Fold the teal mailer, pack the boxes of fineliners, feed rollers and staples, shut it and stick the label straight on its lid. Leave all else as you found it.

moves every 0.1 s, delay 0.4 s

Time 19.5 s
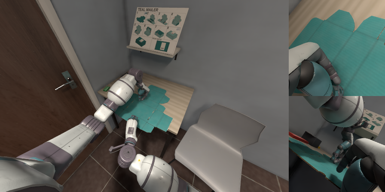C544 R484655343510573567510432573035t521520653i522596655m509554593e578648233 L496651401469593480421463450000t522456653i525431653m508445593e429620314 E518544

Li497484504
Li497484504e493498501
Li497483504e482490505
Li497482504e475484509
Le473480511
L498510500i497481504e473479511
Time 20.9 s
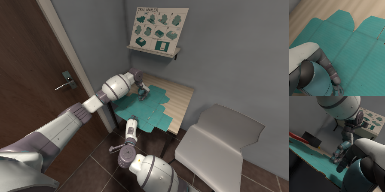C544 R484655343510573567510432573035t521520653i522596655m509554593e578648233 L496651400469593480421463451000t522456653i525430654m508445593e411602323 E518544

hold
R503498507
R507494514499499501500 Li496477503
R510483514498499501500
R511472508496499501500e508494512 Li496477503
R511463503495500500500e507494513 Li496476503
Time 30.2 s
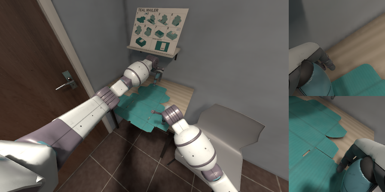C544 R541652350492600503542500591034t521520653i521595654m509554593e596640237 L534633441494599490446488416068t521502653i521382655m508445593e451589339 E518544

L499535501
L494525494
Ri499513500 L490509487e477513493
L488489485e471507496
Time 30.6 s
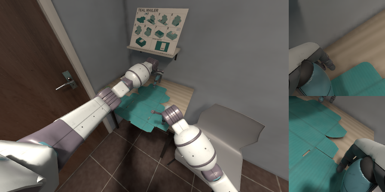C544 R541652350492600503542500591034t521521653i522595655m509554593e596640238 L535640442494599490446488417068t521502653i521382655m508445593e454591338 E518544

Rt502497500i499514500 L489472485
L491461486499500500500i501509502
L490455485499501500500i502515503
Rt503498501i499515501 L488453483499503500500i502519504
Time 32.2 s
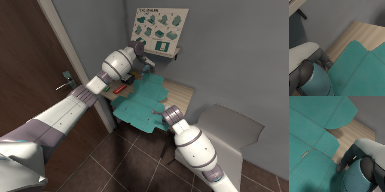C544 R540652351492600504540500592034t519521653i523596655m509554593e597640237 L508604422488599495415487449062t522502653i522393656m508445593e419584337 E518544

Rt502512499i501489499m500499496 L473489488498520502500i499496500
Rt503516498i502485498 L474491488499519502500i500497500
Rt503516498i502485499m500500496 L475493487499519502500i500498500
Rt503515498m500500496 L476495486499520502500
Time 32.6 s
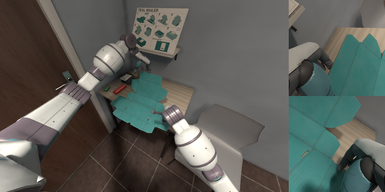C544 R540652351492600503540500592036t520520653i521598654m509554593e596640237 L498596417485599497406485470065t522502653i522387655m508445593e414581337 E518544

Rt502513499i501490500m500500496 L478497484498520502500
Rt502507500i500493500m500500496 L480500483499519502500i500501500e482493495
Rt501504500i500495500m500500496 L482502482499519502500e478489495
Rt501501500i500497500m500500496 L482503481499519502500i500502500e475485494
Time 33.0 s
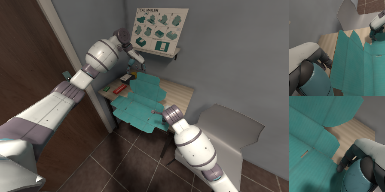C544 R541652351492600503541501591032t520521653i522595654m509554588e596640237 L485591410482598502402482500069t522502653i521381655m508445593e406578335 E518544

Rt501500500i500498500m500501498 L487504485499516501500e480487495
Rt501499501i500499500m500501501 L493503494
Rt501498501m500501503
Ri500500501m500500504 L501503503
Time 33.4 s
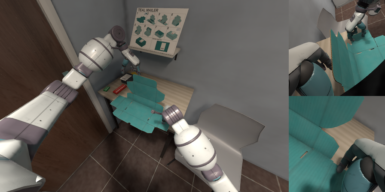C544 R541652351492600504542500591029t520524652i522594654m509554584e596640237 L478590403481598506405480524068t522502653i521381655m508445593e400575333 E518544

Rt501497501m500500504
R500525498i500501501m500500504
R500525498t501497501m500500503
Rm500500503 L501504505
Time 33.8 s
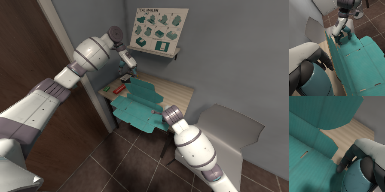C544 R541652351492600504541500591030t520524652i522594654m509555583e596640237 L474590398481598509410479537068t522502653i521382654m508445593e394572332 E518544

L502505506i501500500
Rm500500502 L502505506
L501504504
hold
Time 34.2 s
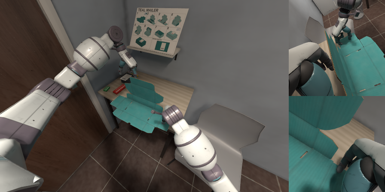C544 R541652351492600504542499591030t520524652i522594654m509555588e596640237 L474590398481598508409479537068t522502653i521382654m508445593e394572332 E518544

hold
L495504486499499500500t500499500i500503500
Rm500500501 L490507470499498499500t500495500i500506500
L492514466499499498500t500492500i500509500
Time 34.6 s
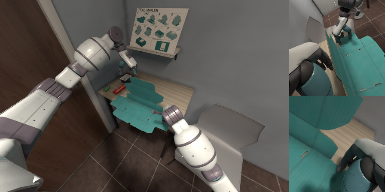C544 R541652351492600504542499591030t520524652i522594654m509555590e596640237 L474591399481598508409479537068t522502653i521382654m508445593e395572332 E518544

L500520472498502498500t500490500i500510500
L508527479498504498500t499489500i500510500
L511530482498503498500t499489500i500510500
L512533484498502498500t500489500i501510500
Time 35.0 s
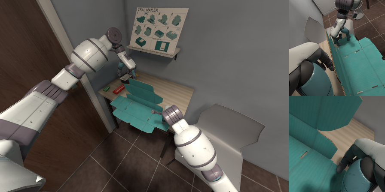C544 R540652351492600504541500591030t521523652i522593654m509555591e596640237 L472591393481598508409480536065t522501653i521386654m508445593e389574328 E518544

L513534485498501498500t500490500i501511500
L517536487498500498500t500491500i501511500e498515491
L520537488498500498500t500491500i501511501e501515492
L523537492498500498500t500495500i500504500
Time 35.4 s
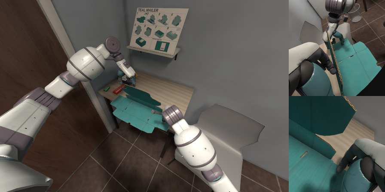C544 R540652351492600504541500591030t521524652i522594654m509555591e596640237 L474600382485599507409483539046t521488653i521398654m508445593e384579322 E518544

L527537495499500497500t500499499i500504500
L531537497t500490499i500506499m500500499
L534535499t501469497i503519495m500500496
L537533501t501450494i505529490m500501496
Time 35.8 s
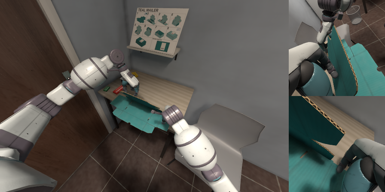C544 R541652351492600504542500591030t520524652i522594654m509555591e596640237 L480613375487599505409486539035t521484654i522412655m508446593e383585319 E518544

L539532501498501497500t500443493i505526490m500500496
L539529501t501443492i502513494m500500496
L540529500t503442493i500502499m500500496
L540528499i499498502m500500496
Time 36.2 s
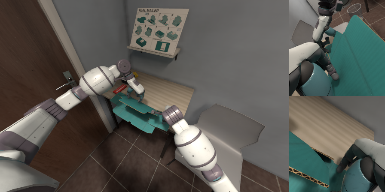C544 R542652351493600504542499591030t520524652i521594654m509555591e597640237 L490627373487599506409486539047t525504653i524426652m509445591e392594320 E518544

R503504504499500501500 L503503504499500500500m500500496 B500500500
R506504504499500500500 L486494511501499503500t503466490i500502500m500500496
Li501505498m500500496
Lt502484495m500499497
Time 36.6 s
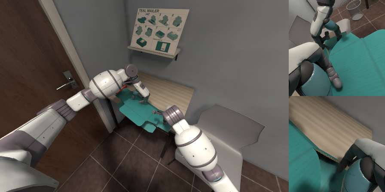C544 R544652351494600503544499590030t519525652i521596654m509555591e598640237 L498633376485599507410483539047t520513651i528445644m509446586e398596322 E518544

Lt503485494i502506497
Lt500513504i497476507m500500505
Lt500516504i496474507m500501513
hold
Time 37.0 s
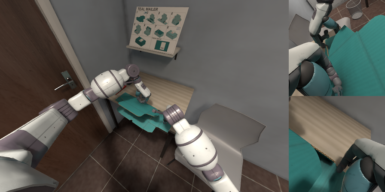C544 R543651350494600503544500590032t520522653i521595655m509555591e596640236 L498634375484598507410482539000t522454649i527441647m509446581e397596320 E518544

L499502500i497488502
Lt500502500i498493501
R500507499 Li498495501
R500510499 Li499497501
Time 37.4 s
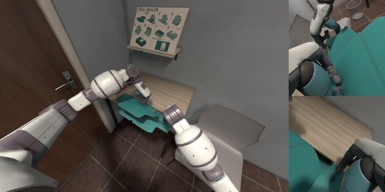C544 R543652350494600503544500590033t521521653i522595655m509555591e596640236 L498634375484599507410483539012t522465653i524420654m509446589e397596321 E518544

R499513499 Lt500499500i499499500
R499516499 Li500501500
R500519499 Li500502500
R500521499 Li500503500
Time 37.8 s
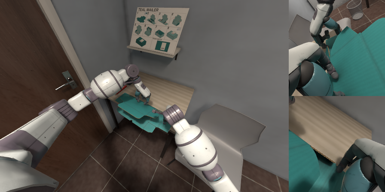C544 R543652350494600504544500590033t521521653i522595655m509555591e596640236 L498634375485599507410483539019t522469653i522412655m509446593e397596321 E518544

R500523499
Li500504499
R500524499
Li500503499
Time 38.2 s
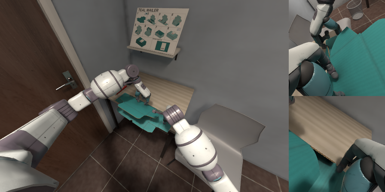C544 R543652351493600504544499590033t521521653i522595654m509555591e596640236 L498634376485599507409483539019t522468653i522412655m509446593e397596321 E518544

Li500503499
hold
L501502504t499502500i499499500
L507500511498503497500t500505500i499494500
L515497521496506493500t500509500i498489500
R500525500 L521494528496506493500i498489500
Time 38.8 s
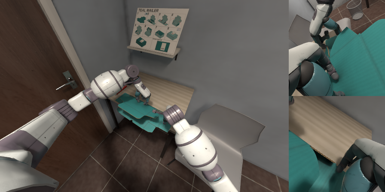C544 R543652351493600504544499590033t521521652i522595654m509555591e596640237 L498634376485599507410483539017t522468653i523417654m509446593e397596322 E518544

L522492530497504495500i498491500
L522489529i499497500
L521485530i500501500
L520478530
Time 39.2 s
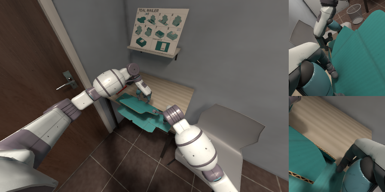C544 R543652351493600504544499590033t521522652i522595654m509555591e596640237 L502633380491600504411490544026t521474653i522409654m509446593e401596323 E518544

L518473531
L512479523
Li500501500
hold
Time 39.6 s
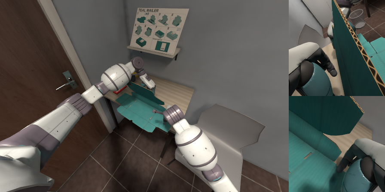C544 R543652351493600504544499590033t521521652i522595654m509555591e596640237 L510627391494600502412494547032t521477653i521405654m509446593e414594330 E518544

L500502503i500501500
Li500501500
hold
hold
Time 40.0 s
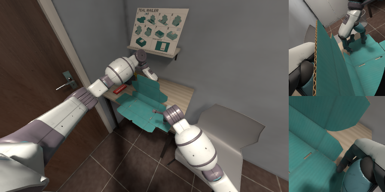C544 R543652351493600504544500590033t521521652i522595654m509555591e596640237 L514619398494600503412493546031t521478653i521406654m509446593e422588336 E518544

L502503503
hold
hold
hold
L499490507t500503500i500497500
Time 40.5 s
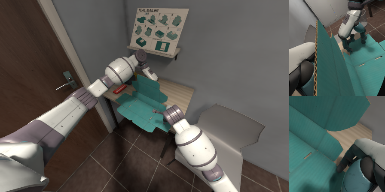C544 R543652351493600504544500590033t520521652i522595654m509555591e596640237 L514619398494600503412493546031t521478653i521407654m509446593e422588336 E518544

L497477511t500507500i500493500
L497468514500501500500t500510500i500490500
L497471513t500509500i500491500
L495470512t500506500e501480508
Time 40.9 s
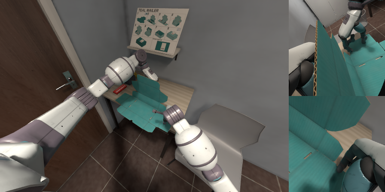C544 R543652351493600504544500590033t520521652i522595654m509555591e596640237 L514619398494600503412493546031t521478653i521407654m509446593e422588336 E518544

L494471509
L492470508
L492471507
L491471505
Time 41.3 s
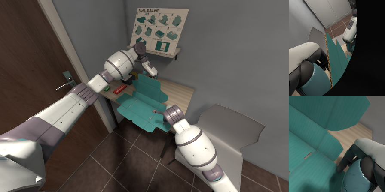C544 R543652351493600504544500590033t521521652i522595654m509555591e596640237 L513607402494600504412493547044t521486653i521397655m509446593e423582339 E518544

L490471502
L488472501
L487473500e486480503
L486479492e475480499
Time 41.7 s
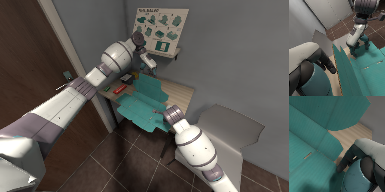C544 R543652352493600504544500590033t520521652i522595654m509555591e596640237 L510594404494600504412493547048t521489653i521395655m509446593e423575342 E518544

L483486484e470489494
L481491480
L480493479
L481499479
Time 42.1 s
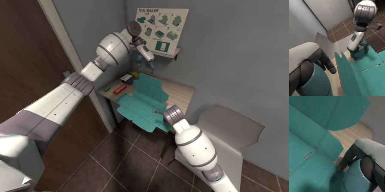C544 R543652351493600504544500590033t521521652i522595654m509555591e596640237 L505582403494600504412493547048t521489653i521395655m509446593e420569343 E518544

L481506478
L482511478
L482512479
L485519483
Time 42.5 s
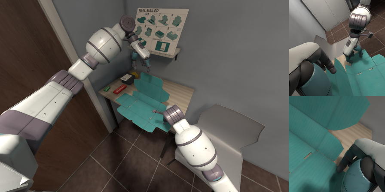C544 R543652352493600504544500590033t520521652i522595654m509555591e596640237 L497576394494600504412492547048t521489653i521395655m509446593e408567340 E518544

L488526487
L491530490
L492531492e482510486
L496533496e486510488
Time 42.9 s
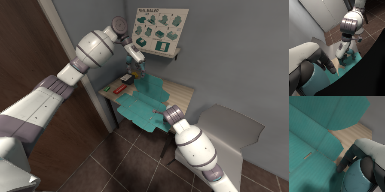C544 R543652352493600504544500590033t520521652i522595654m509555591e596640237 L489578384494600504412492547048t521489653i521395655m509446593e397570334 E518544

L499536502
L502537505
L502538506
L502537505
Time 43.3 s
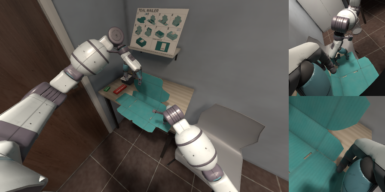C544 R543652351493600504544500590033t521521652i522595654m509555591e596640237 L485588377494600504412493547048t521489653i521395655m509446593e389575328 E518544

L502537504
L502537504
L502538505
L503545508500500499500
